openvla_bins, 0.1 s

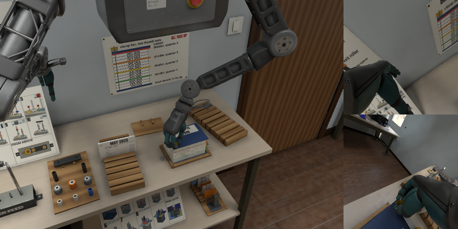R 16 112 1164, -1 78 62, -64 48 -61, 15, tips 19 32 124, 23 60 125, 6 65 126, -10 42 57. L -462 -93 1134, 0 79 61, 39 56 -73, 96, tips 15 12 123, 21 -106 124, 4 -106 125, -13 -107 122. Base. Camera 915, 0 -79 -61

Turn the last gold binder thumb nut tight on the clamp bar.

128 128 129 128 129 128 1 128 128 128 128 128 128 127 127 128 128 129 127 128 128 128 128 128 128 255 128 128 128 128 128 128 128 128 128 128 128 128 128 128 128
